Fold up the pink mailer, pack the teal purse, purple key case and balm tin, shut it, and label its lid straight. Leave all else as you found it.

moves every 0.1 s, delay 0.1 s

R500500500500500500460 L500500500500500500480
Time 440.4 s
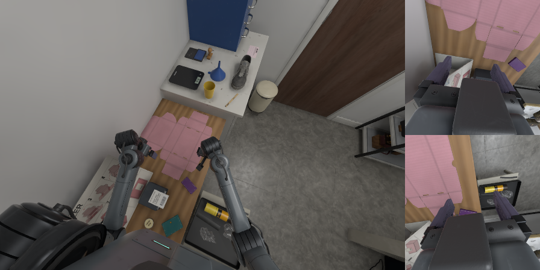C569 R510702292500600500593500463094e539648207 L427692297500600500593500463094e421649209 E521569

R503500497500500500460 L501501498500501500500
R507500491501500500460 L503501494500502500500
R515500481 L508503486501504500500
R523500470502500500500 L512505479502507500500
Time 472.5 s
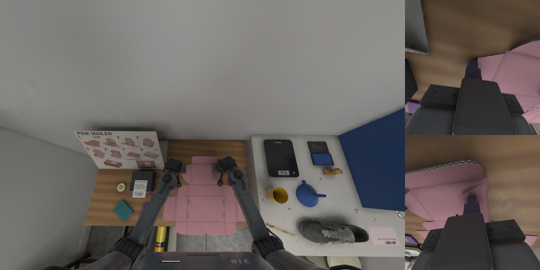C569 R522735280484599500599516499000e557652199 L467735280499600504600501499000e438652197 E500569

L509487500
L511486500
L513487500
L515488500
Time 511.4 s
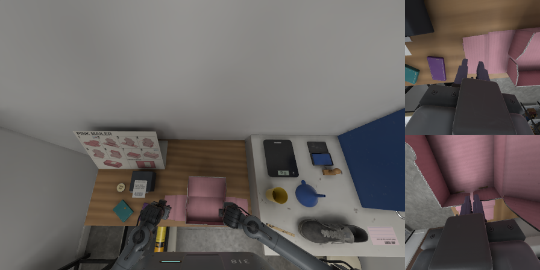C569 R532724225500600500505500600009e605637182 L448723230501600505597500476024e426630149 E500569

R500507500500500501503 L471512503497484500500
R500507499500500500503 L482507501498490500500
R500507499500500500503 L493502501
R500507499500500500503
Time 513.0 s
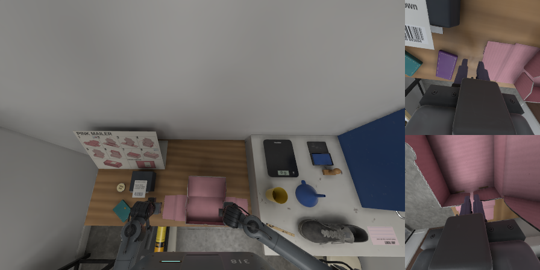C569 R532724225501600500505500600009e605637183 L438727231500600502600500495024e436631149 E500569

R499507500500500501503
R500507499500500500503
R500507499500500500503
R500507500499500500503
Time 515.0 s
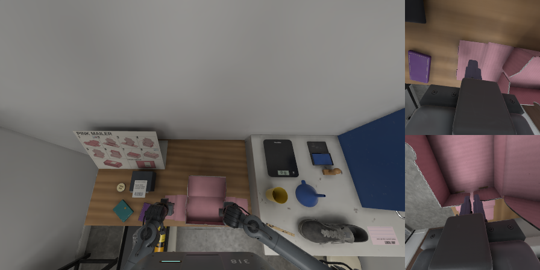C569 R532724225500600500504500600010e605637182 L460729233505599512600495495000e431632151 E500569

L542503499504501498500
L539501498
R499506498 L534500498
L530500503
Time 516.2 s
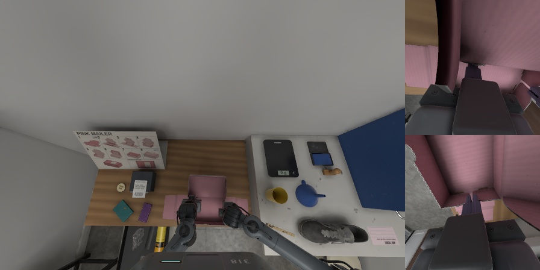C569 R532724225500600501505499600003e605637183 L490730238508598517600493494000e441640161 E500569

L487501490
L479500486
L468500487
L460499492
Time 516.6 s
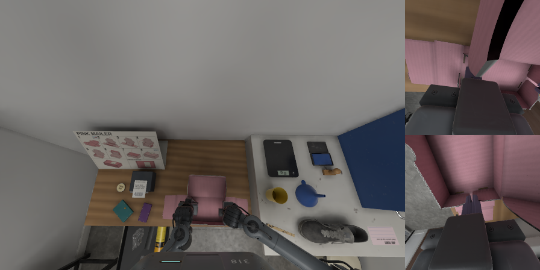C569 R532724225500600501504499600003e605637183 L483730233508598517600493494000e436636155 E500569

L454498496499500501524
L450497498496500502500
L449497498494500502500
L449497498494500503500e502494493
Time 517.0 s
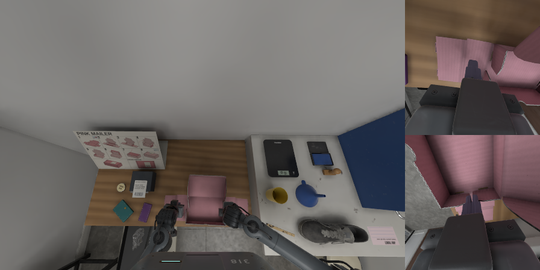C569 R532724225500600501504499600003e605637183 L462729232506599513600495494000e429631150 E500569

L450497498493500504500e509498496
L450497499493499504500e514502500
L461498499495499503500e512503502
L482499498497500501500e505502502
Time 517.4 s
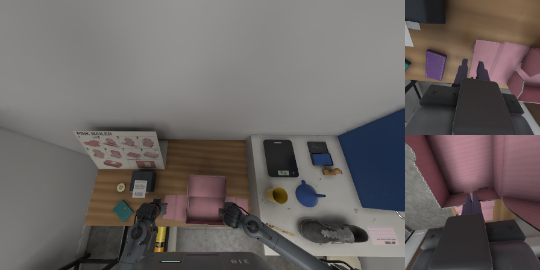C569 R532724225500600501505499600003e605637182 L440727231501600503600500495024e435631149 E500569

L496500499e500501501
Le499500500
hold
L500504500
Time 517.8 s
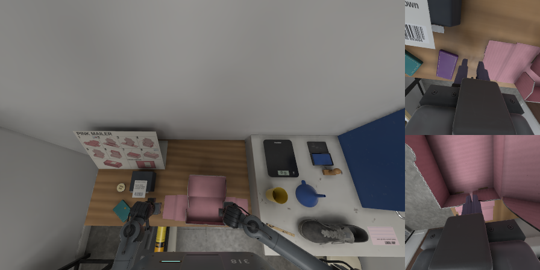C569 R532724225500600501505499600003e605637183 L438727231500600502600500495024e435631149 E500569

L500510500
L501517501
L501524500
L503521499
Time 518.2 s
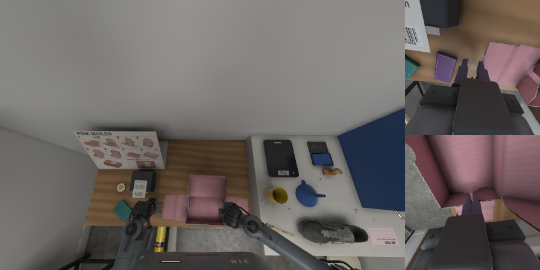C569 R532724225500600501504499600003e605637183 L438733231500600502600500495024e434634152 E500569

L505510499
L506502499
L506500499
L505498499
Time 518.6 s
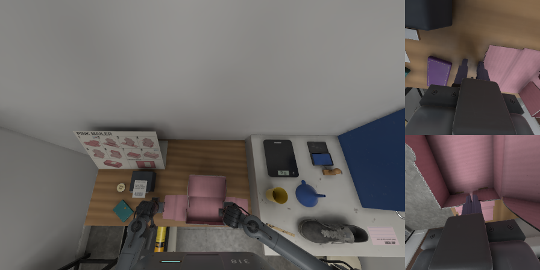C569 R532724225500600501504499600003e605637183 L440737231500600502600500495023e433634153 E500569

L505495499
L505491499
L506487499
L509485499
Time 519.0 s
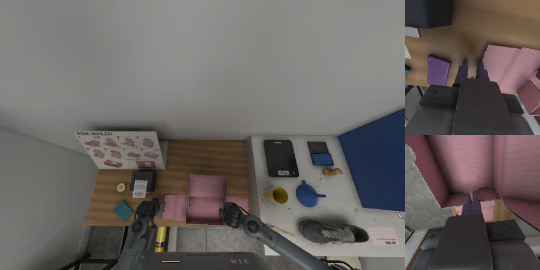C569 R532724225500600501505499600003e605637183 L441734231499600502600501495023e432633152 E500569

L510484499
L513484499
L516485499
L518487499
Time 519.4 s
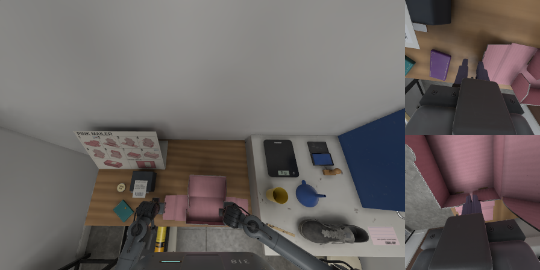C569 R532724225500600501505499600003e605637183 L444727231499600502600501495023e429631150 E500569

L519489499
L521491499
L522494499
L521499499
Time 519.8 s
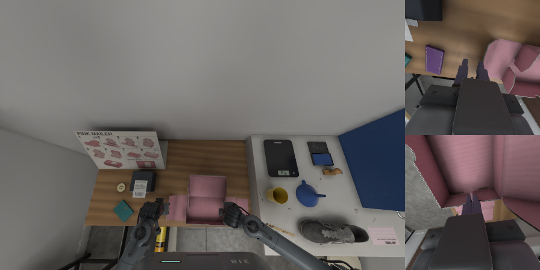C569 R532724225500600501505499600003e605637183 L451722231500600502600500495023e422632152 E500569

L519505500500500498500
L515512501500500497500
L509517501500500496500
L502520502500501495500
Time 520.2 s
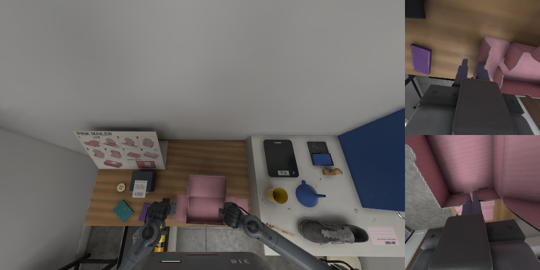C569 R532724225500600501505499600003e605637183 L458726231503600502600497495024e427634153 E500569

L497521502500500495500
L495520501500500496500
L496517500500500497500
L498511500500500498500
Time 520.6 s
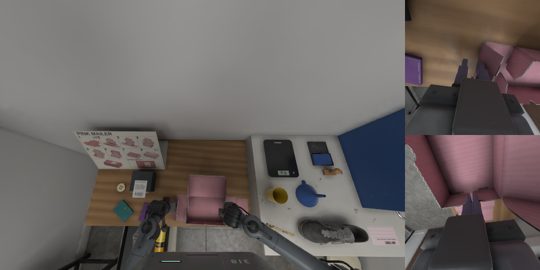C569 R532724225500600501505499600003e605637183 L457734232510600501599491495023e439635153 E500569

L501505499501500498500
L503499499503500498500
L504493499504500498500
L506488500505501497500
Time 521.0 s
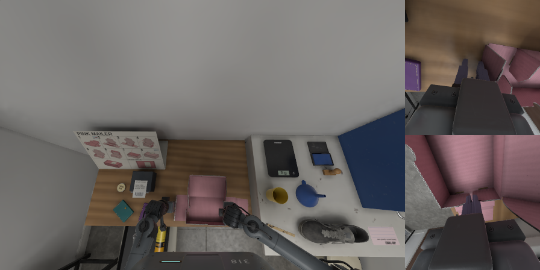C569 R532724225500600501505499600003e605637183 L456735232513599504599488495023e441634152 E500569

L508485500506501497500
L509484499507501496500
L511485499508501495500
L513485499509501495500
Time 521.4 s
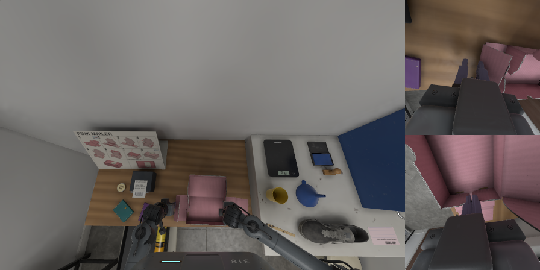C569 R532724225500600501505499600003e605637183 L459728232517598513598484492023e443629146 E500569

L515486499509501495500e506486486
L517488499510501494500
L518489499511501494500
L518491499511502495500
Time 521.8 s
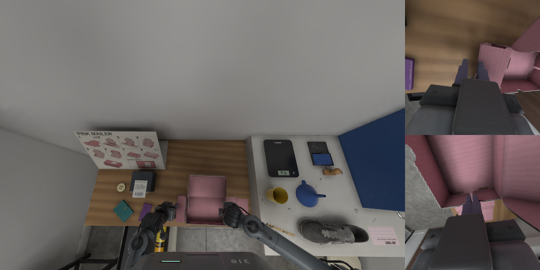C569 R532724225500600501504499600003e605637183 L464722232525593527597478489023e444622140 E500569

L520492499511502495500
L521494499511502495500
L520497499511502496500
L519499498511501499500
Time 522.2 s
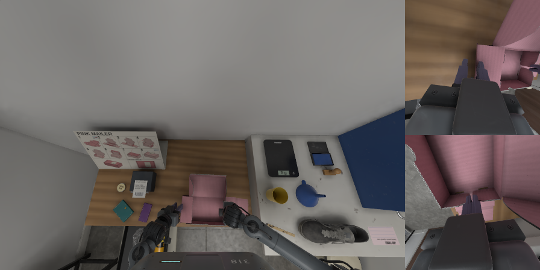C569 R532724225500600501505499600003e605637183 L472719232532585542595474482024e445618137 E500569

L519500496511499502500
L518503495511497505500
L516506497511495507500
L515512499509495507500e514502503
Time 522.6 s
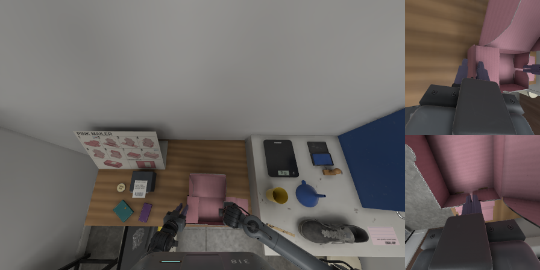C569 R532724225500600500505499600003e605637183 L478718231526577558596481481023e453613134 E500569

L514520501506494507500e506512509
L511527503502493508500e506518514
R505500501500500500500 L505500501500500499500e500500500
L504496502500502497500e499498498
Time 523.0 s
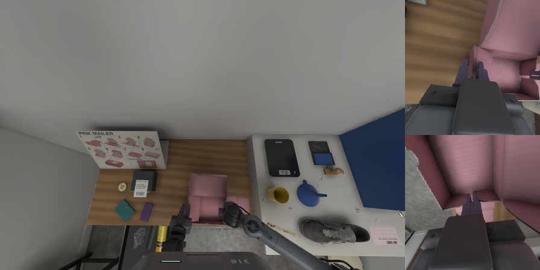C569 R532724226500600501505499600004e606637183 L480719231515573567599491488023e454614135 E500569

R501500500
hold
hold
hold
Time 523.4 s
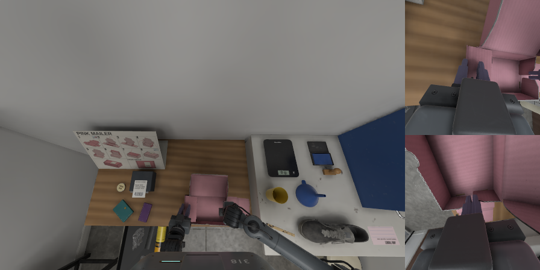C569 R532724226500600501505499600004e606637183 L480718231517572567599489487024e453612134 E500569

hold
L501501500500500500497
L501501500500500500497
L501501500500501500497
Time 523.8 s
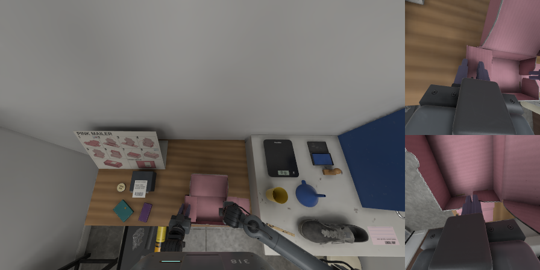C569 R532724226500600501505499600004e605637182 L480718231517572567599489487021e454613134 E500569

hold
R501501499 L501501499499500500478
R502502498499500499500
R503504498 L501502499500500500536
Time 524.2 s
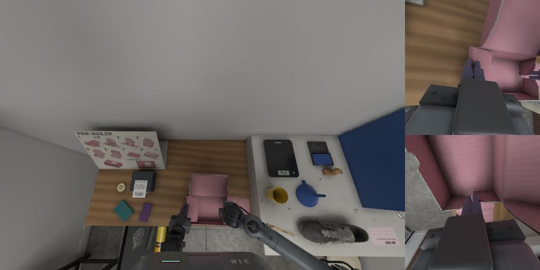C569 R532724226500600500505500600003e605637182 L480718231517572567599489487000e454612134 E500569

R501506498
R501507498
R501508498
R501509498
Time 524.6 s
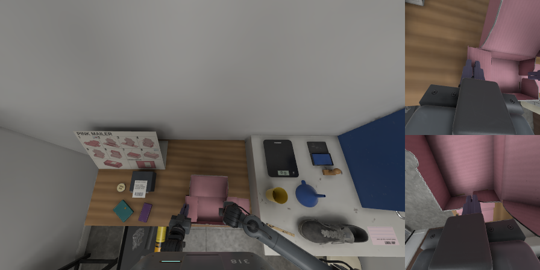C569 R532725226501600501505499600001e605637183 L480718231517572567599489487022e454612134 E500569

hold
L500501499498502499500
L501502498497505497500
L502504497497506497480
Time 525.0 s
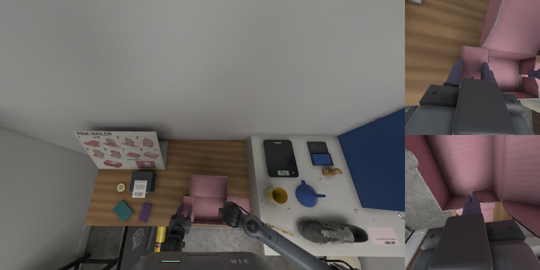C569 R532725226501600501505499600001e605637183 L480719231520573565598487484044e451613134 E500569

L505504497
L508503498
L510503498
L510504498498501498500
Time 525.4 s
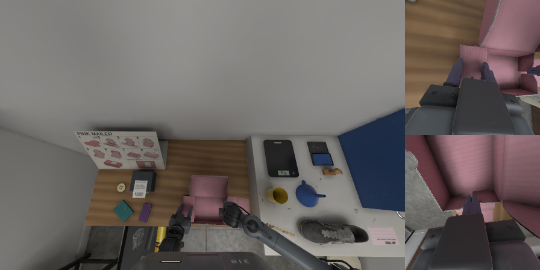C569 R532725226501600501505499600001e605637183 L481718231521574564598488482037e451614134 E500569

L510505498
L509506497
hold
hold
